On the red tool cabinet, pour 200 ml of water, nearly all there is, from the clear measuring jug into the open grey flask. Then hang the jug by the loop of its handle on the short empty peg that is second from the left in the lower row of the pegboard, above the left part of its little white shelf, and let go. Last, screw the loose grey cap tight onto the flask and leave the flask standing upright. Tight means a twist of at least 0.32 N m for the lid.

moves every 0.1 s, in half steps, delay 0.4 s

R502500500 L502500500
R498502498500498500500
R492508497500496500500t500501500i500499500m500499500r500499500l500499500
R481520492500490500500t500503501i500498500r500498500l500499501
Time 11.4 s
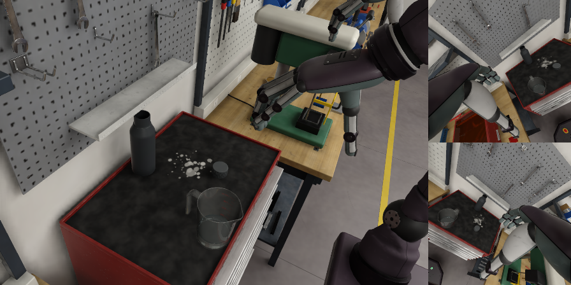C540 R590563426500600500410500544114t515476637i521609641m504609641r487610636l472611618e664581393 L543570347500600500590500456114t515524637i521391641m504391641r487390636l472389618e597584282

R467534489500484500500t500510503i500494501m500497500r500495500l500497502
R449552482500474500500t500503501i500496500m500496500r500496500l500497502
R434566478500466500500t500502501i500499500m500499500r500499500
R420582473500460502500t499500500i500497499m500495500r500496500l501497501
R410592470500454502500t500505501i500499500m500499500r500495500l500497500
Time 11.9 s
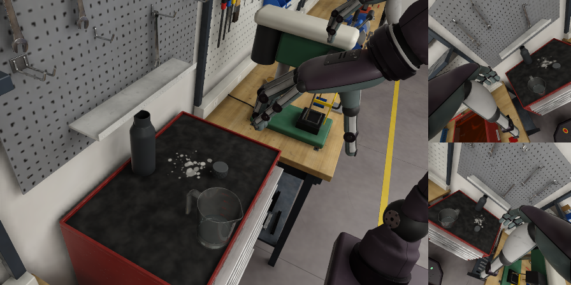C540 R589564426500600500409500543114t515477638i521608641m504609641r487609636l472610619e665581393 L543570347500600500590500456114t515524637i521391641m504391641r487390636l472389618e597584282

R402598468500452502500t500513503i500495501m500497500l500497500
R398602468500450502500t500504500i500495500m500495500r500495500l500496500
R398604468500450500500t500501499i500496500m500495500r500495500l500495500
R398604466500448502500t500498498i500496499m500494500r500495500l500495500
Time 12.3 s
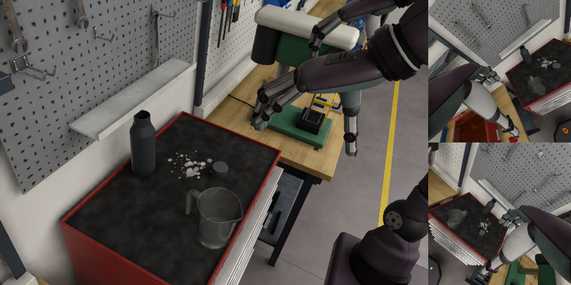C540 R580574423501600500404501527109t515481639i521604641m504606641r487605636l472606621e667581394 L543570347500600500590500456114t515524637i521391641m504391641r487390636l472389618e597584282

R398604466500448502500t500501499i500496500m500495500r500495500l500496500
R397602465498448502500t500504500i500496500m500495500r500495500l500496500
R397602465498448502500t500505500i500495500m500495500r500495500l500496500
R397602465498448502500t500505500i500495500m500495500r500495500l500496500e401554628
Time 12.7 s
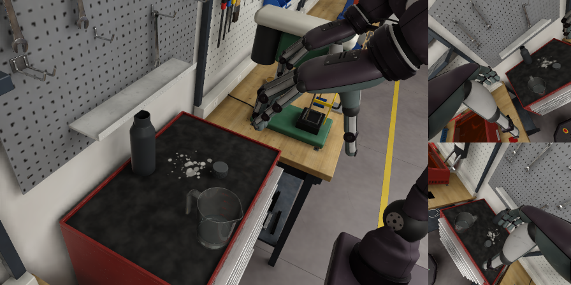C540 R564590418501600500400501500095t515489641i521598641m504600640r488598636l473600621e665582402 L543570347500600500590500456114t515524637i521391641m504391641r487390636l472389618e598584282

R397602463500448502500t500504500i500495500m500495500r500495500l500496500e390562613
R397602463500450502500t500505500i500495500m500495500r500495500l500496500 L502498498
R397604463500450502500t500505500i500495500m500495500r500495500l500496500
R399604464500450502500t500505500i500495500m500495500r500495500l500496500
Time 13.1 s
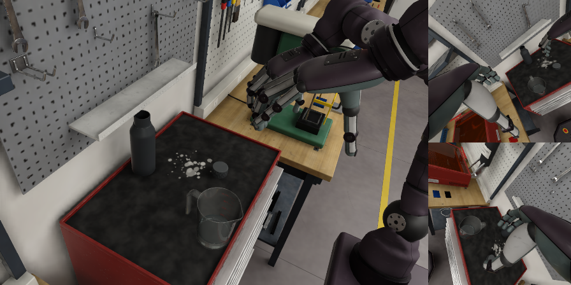C540 R548606413501600500404501472087t515492640i521593641m504594640r488592636l473594621e656586420 L543570347500600500590500456114t515524637i521391641m504391641r487390636l472389618e598584282

R400604466500450502500t500504500i500495500m500495500r500495500l500496500
R402604466500450502500t500504500i500495500m500495500r500495500l500496500
R410604468500454502500i500495500m500495500r500495500l500496500
R422602471500460502500t500503500i500495500m500495500r500496500l500496500
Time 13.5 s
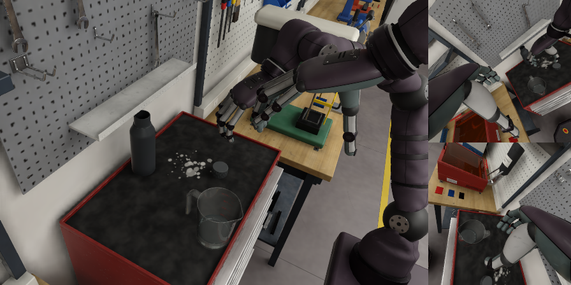C540 R531623408501600500415501447074t515498640i521587641m504587641r488586636l473589621e638596436 L543570347500600500590500456114t515524637i521391641m504391641r487390636l472389618e598584282

R438596477500468502500t500503500i500495500m500495500l500496500e415572507
R455590482500476500500t500503500m500496500r500498500l500496500
R471578488500484500500t500503500
R485564493t500501500i500499500
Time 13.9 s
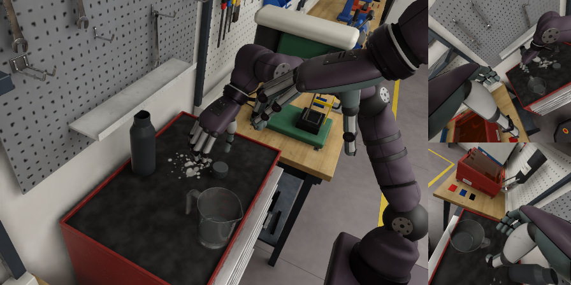C540 R515639403500600500433501426063t515503640i521581641m504581641r488579636l473584621e617608442 L543570347500600500590500456114t515524637i521391641m504391641r487390636l472389618e598584282

R494548498t500506499i500495499m500498499
R500534500t499500500i500499500m500499500
R502520500t499500500i500501500m499500500
R502510500t500498500m500501500
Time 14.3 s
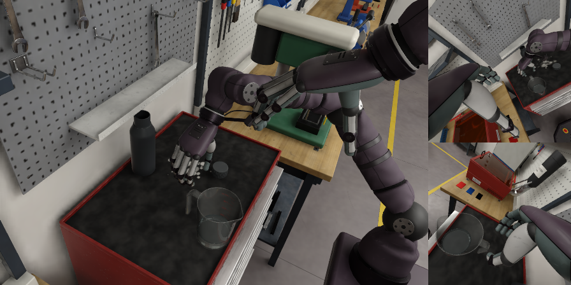C540 R506654400501600500445501416054t515507640i521576641m504576641r488576636l473580621e605618443 L543570347500600500590500456114t515524637i521391641m504391641r487390636l472389618e598584282

Rm500501500
hold
hold
hold
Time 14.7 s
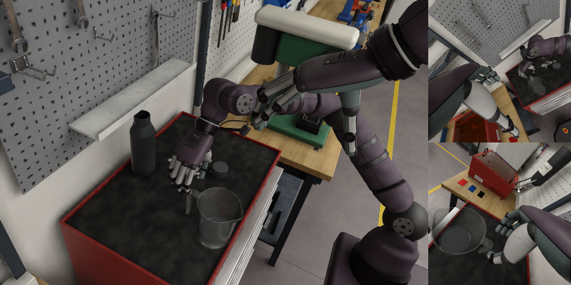C540 R505661400500600500446501416051t515509640i521574641m504575640r488576636l473579621e605620444 L543570347500600500590500456114t515524637i521391641m504391641r487390636l472389618e598584282

hold
hold
R504496498
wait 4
R504504498
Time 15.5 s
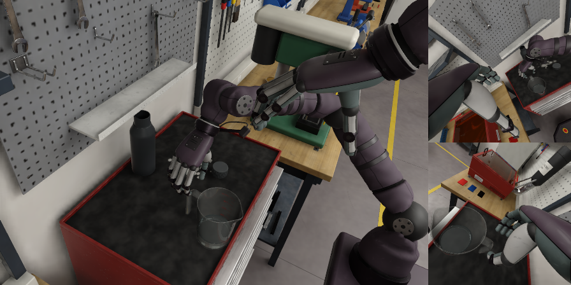C540 R505661400500600500446500416052t515508639i521575641m504576640r488576636l473579621e605621444 L543570347500600500590500456114t515524637i521391641m504391641r487390636l472389618e598584282

R504514498r500499500l500498500
R504528500t500505500i500497500m500499500
R502540500498500502500t500503500i500495500m500496500r500495500l500496500
R502544500t500503500m500495500r500496500l500496500
R504544500t500501500i500497500m500495500r500496500l500496500
R504534500t500502500i500498500r500498500
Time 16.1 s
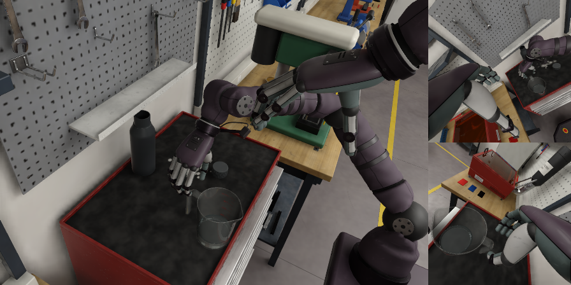C540 R505662400500600500446500416052t515508639i521575641m504576640r488576636l473579621e605620445 L543570347500600500590500456114t515524637i521391641m504391641r487390636l472389618e598584282

R502524500t500508500i500493500m500493500r500493500l500493500
R502514500t500510500i500488500m500488500r500488500l500488500
Rt500511500i500488500m500488500r500488500l500488500
Rt500509500i500495500m500495500r500495500l500494500
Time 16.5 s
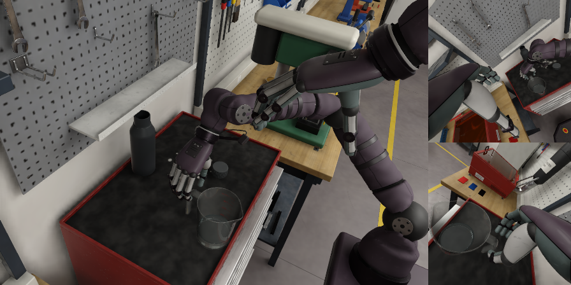C540 R505669400500600499447499416044t515512639i521571641m504571640r488572636l473574621e606622446 L543570347500600500590500456114t515524637i521391641m504391641r487390636l472389618e598584282

R502498498t500502500i500496500m500501500r500496500l500496500
Rt500502500i500498500m500502500r500498500
Rt500503499i500497499m500498499
Rt501514496i500493497m500494498
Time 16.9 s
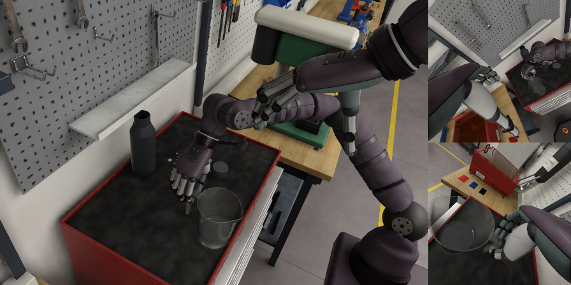C540 R505672400500600499447499416023t515522639i521559641m504560641r488560636l473563621e606623447 L543570347500600500590500456114t515524637i521391641m504391641r487390636l472389618e598584282

Rt502524492i499488495m500491497r500495500l500496500
Rt502524492i499489495m500491497
Rt501520494i499491496m500490497l500496500
R504496504502506500500t500516496i499491497r500498500
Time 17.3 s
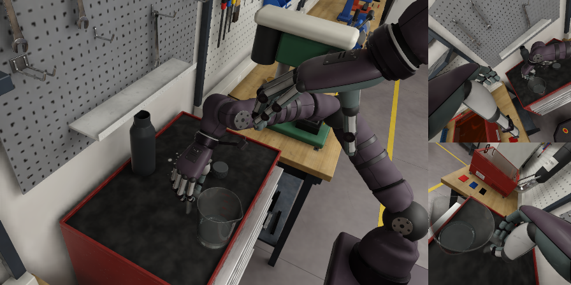C540 R505672400500600499446499416017t515526639i521556640m504560640r488557636l473559621e606623447 L543570347500600500590500456114t515524637i521391641m504391641r487390636l472389618e598584282

R507498509502514500500t500513496i500493497
R513498517500528500500t500511497i500494498m501493498
R518498522500542500500t500508498i500496499m501494498e548462506
R522498528500556500500t499506498i500498499m501495498e562444497
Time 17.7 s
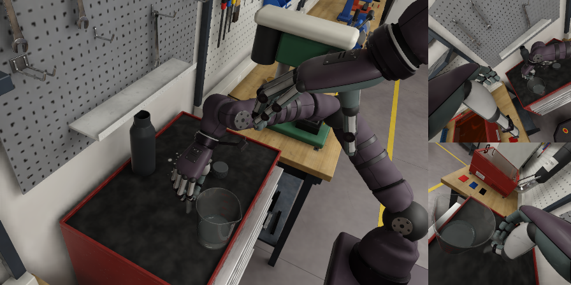C540 R505672400500600499447499415008t516532638i520552639m504558640r488552636l473555621e606623447 L543570347500600500590500456114t515524637i521391641m504391641r487390636l472389618e598584282

R527496532500566500500t499504499i500499499
R532496531500570500500t499503500m500496499
R536496529500574500500i500501500m500495498
R538498523500574500500t500506498i499500500
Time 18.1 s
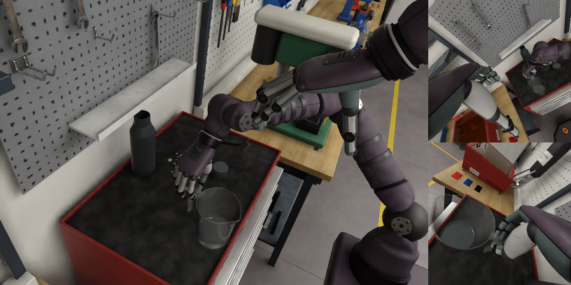C540 R507672402499600500437499423010t516531638i521552639m504558641r488551636l473554621e610619448 L543570347500600500590500456114t515524637i521391641m504391641r487390636l472389618e598584282

R541496519500574500500t501506498m500495498
R541496513500574500500t501505499m500496499
R543496510500574500500t501506499i500499500m500495499
R544496504500576502500t501509498i500498499m500495498
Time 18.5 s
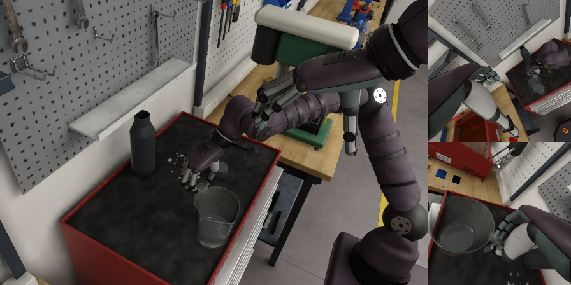C540 R511672407500600500413500451013t515528639i521553639m504558641r488551636l473554621e622607444 L543570347500600500590500456114t515524637i521391641m504391641r487390636l472389618e598584282

R544498500500576502500t501508498i500498500
R545498494500576502500m500494498r500499500l500498500e527476462
R543498488500576500500t500507498
R542498481500576500500t500506499i500499500
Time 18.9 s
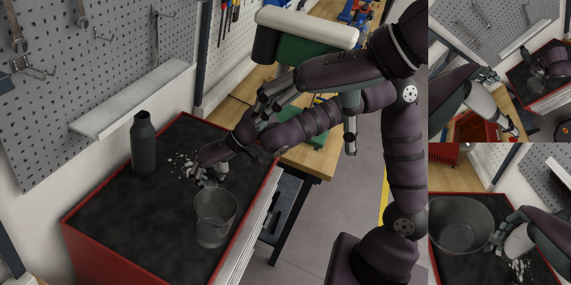C540 R517672410500600500401500489013t515528639i520553639m504558641r488551636l473554621e632595432 L543570347500600500590500456114t515524637i521391641m504391641r487390636l472389618e597584282

R540496477502576500500t500504499i501500500m500495498
R538496473502576500500t500503499i501501500
R537498467500574500500t500502500m500496499
R533498463500574500500
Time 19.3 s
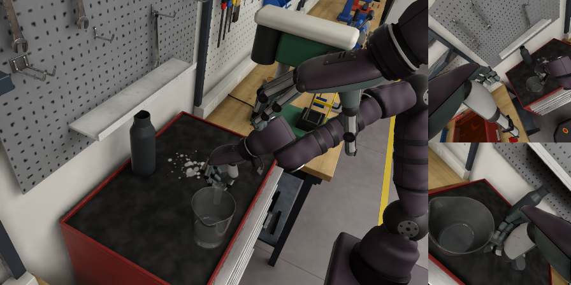C540 R524672409500600500405500530012t515528639i520552640m504558641r488550636l473553621e637590425 L543570347500600500590500456114t515524637i521391641m504391641r487390636l472389618e597584282

R532498458500574498500
R528498456500576498500m500497499
R524498452500576498500t501503499
R518498449500576498500t501502499
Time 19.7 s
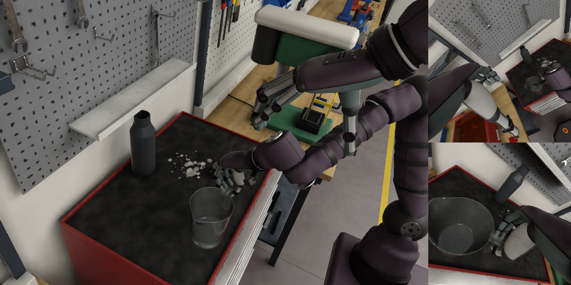C540 R530672405499600500425499566014t515527639i521553640m504557641r488550636l473552621e635589421 L543570347500600500590500456114t515524637i521391641m504391641r487390636l472389618e597584282

R514498449500574498500i500501500m500498499
R512500451500568498500e427522466
R510500455500562498500t502506499i500499500m500498499
R507500464500548498500t502509499i499497500m500497499
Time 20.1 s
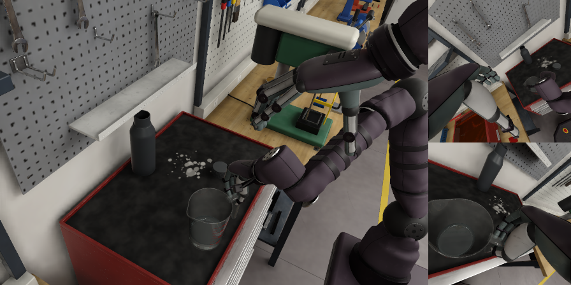C540 R534672399499600500458499591015t514526640i521553640m504557641r488550636l473552621e627590417 L543570347500600500590500456114t515524637i521391641m504391641r487390636l472389618e597584282

R504498476500534498500t502507499i500498500m500498499
R503498486500520498500t500501500i500501500m500499500
Rt499497500i501503500m500501500r500501500l500501500
Rt499494500i500505500m500503500r500504500l500504500
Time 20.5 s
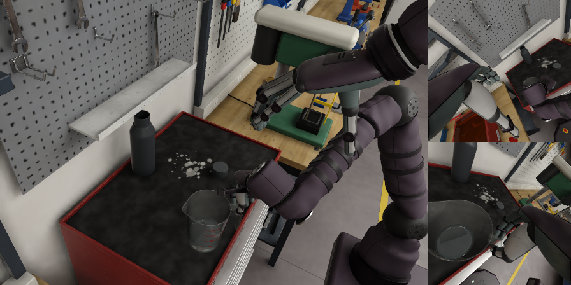C540 R535672391499600501495499600016t514525640i521554640m504557641r488550636l473552621e616592411 L543570347500600500590500456114t515524637i521391641m504391641r487390636l472389618e597584282

Rt499493500i500506500m500505500r500506500l500506500
Rt500492500i500510500m500508499r500512500l500514500
Rt501495500i500509501
Rt501498500r500510500l500510500
